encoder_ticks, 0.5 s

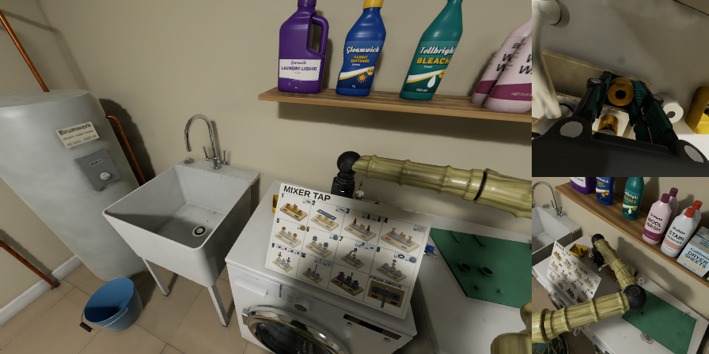R joints 105 64 69 108 -86 -81 69, 700 -381 905, -1 0 -100, 46 89 -1, 38. Torso joints 608. Base. Camera 139 -10 1475, 83 -9 -56, -11 -99 0
3243,2772,2832,3271,1072,1123,2838,38,608,0,0,2048

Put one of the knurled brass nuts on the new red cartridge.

3290,2772,2864,3259,1113,1060,2592,30,610,0,0,2048
